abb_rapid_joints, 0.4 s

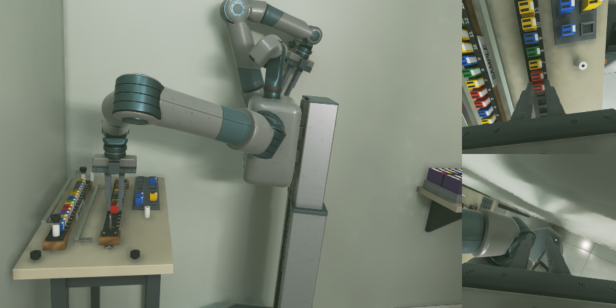R joints 155 -8 16 132 9 92 77, -8 -303 417, 33 -6 -94, -83 -50 -26, 30. L joints 115 46 -125 119 -83 67 -7, 522 258 51, 0 0 -100, -96 -28 0, 24. Torso joints 686. Base. Camera 107 1353 545, 5 -97 -25, -99 -8 9
T_ROB_R: MoveAbsJ [155.0,-7.9,15.7,132.0,8.6,91.7,77.3], vmax, fine, tool0;
T_ROB_R: g_MoveTo 30.5;
T_ROB_L: MoveAbsJ [114.8,46.0,-125.3,119.3,-83.0,67.5,-7.2], vmax, fine, tool0;
T_ROB_L: g_MoveTo 23.7;
Set_torso [686.3];
Set_base [0.0,0.0,0.0];

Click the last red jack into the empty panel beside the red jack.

T_ROB_R: MoveAbsJ [154.6,-8.0,15.7,132.2,8.6,91.9,77.4], vmax, fine, tool0;
T_ROB_L: MoveAbsJ [112.6,46.0,-125.7,118.8,-84.9,66.3,-7.1], vmax, fine, tool0;
T_ROB_L: g_MoveTo 0.0;
